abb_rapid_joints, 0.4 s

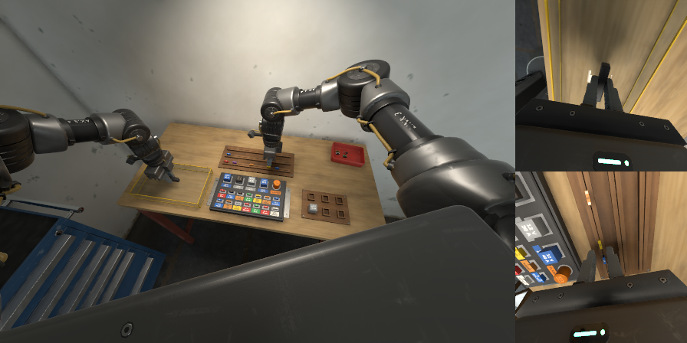R joints 87 19 -114 80 -65 1 -94, 565 -184 42, 0 0 -100, 92 -40 0, 20. L joints 92 22 -126 78 -55 8 35, 583 250 35, 0 0 -100, 92 -39 0, 13. Torso joints 881. Base. Head -14 56. Camera 120 -16 655, 54 -14 -83, -24 -97 0
T_ROB_R: MoveAbsJ [87.0,18.6,-113.8,80.1,-65.3,1.4,-94.3], vmax, fine, tool0;
T_ROB_R: g_MoveTo 20.0;
T_ROB_L: MoveAbsJ [91.5,22.0,-126.4,78.1,-55.1,8.2,35.1], vmax, fine, tool0;
T_ROB_L: g_MoveTo 13.3;
Set_torso [881.1];
Set_base [0.0,0.0,0.0];
Set_head [-14.0,55.9];

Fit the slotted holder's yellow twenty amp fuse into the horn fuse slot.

T_ROB_R: MoveAbsJ [82.9,16.7,-115.1,75.3,-62.1,0.0,-96.5], vmax, fine, tool0;
T_ROB_L: MoveAbsJ [91.6,22.1,-126.3,78.4,-55.1,8.2,35.2], vmax, fine, tool0;
T_ROB_L: g_MoveTo 0.0;
Set_base [-0.1,0.0,0.0];
